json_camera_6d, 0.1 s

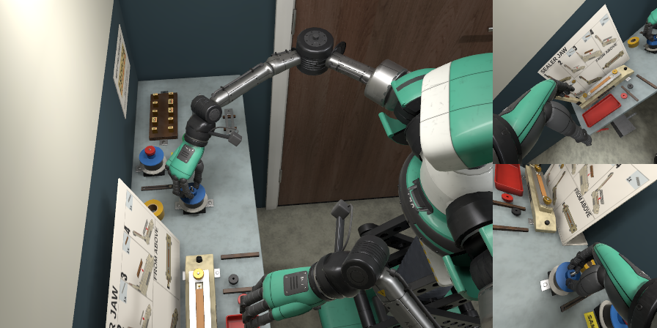R -142 67 1265, 2 65 76, -59 62 -52, 16, tips 15 28 125, 25 58 126, 6 59 125, -10 43 56, -22 42 51. L 61 242 843, 0 61 79, 100 0 -1, 96, tips 15 12 123, 21 -106 124, 4 -106 125, -13 -107 122, -28 -104 102. Camera 1115, 0 -61 -79
{"right": {"position": [-0.142, 0.067, 1.265], "rotation": [0.808, 0.438, -0.395, -0.589, 0.618, -0.520], "gripper": 0.016, "thumb": [0.015, 0.028, 0.125], "index": [0.025, 0.058, 0.126], "middle": [0.006, 0.059, 0.125], "ring": [-0.010, 0.043, 0.056], "little": [-0.022, 0.042, 0.051]}, "left": {"position": [0.061, 0.242, 0.843], "rotation": [0.005, -0.794, 0.608, 1.000, 0.003, -0.005], "gripper": 0.096, "thumb": [0.015, 0.012, 0.123], "index": [0.021, -0.106, 0.124], "middle": [0.004, -0.106, 0.125], "ring": [-0.013, -0.107, 0.122], "little": [-0.028, -0.104, 0.102]}}

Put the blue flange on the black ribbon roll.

{"right": {"position": [-0.144, 0.067, 1.264], "rotation": [0.807, 0.438, -0.396, -0.590, 0.618, -0.520], "gripper": 0.017, "thumb": [0.015, 0.026, 0.125], "index": [0.024, 0.060, 0.126], "middle": [0.006, 0.060, 0.125], "ring": [-0.011, 0.043, 0.056], "little": [-0.022, 0.042, 0.051]}, "left": {"position": [0.061, 0.242, 0.843], "rotation": [0.005, -0.793, 0.609, 1.000, 0.003, -0.005], "gripper": 0.096, "thumb": [0.015, 0.012, 0.123], "index": [0.021, -0.106, 0.124], "middle": [0.004, -0.106, 0.125], "ring": [-0.013, -0.107, 0.122], "little": [-0.028, -0.104, 0.102]}}
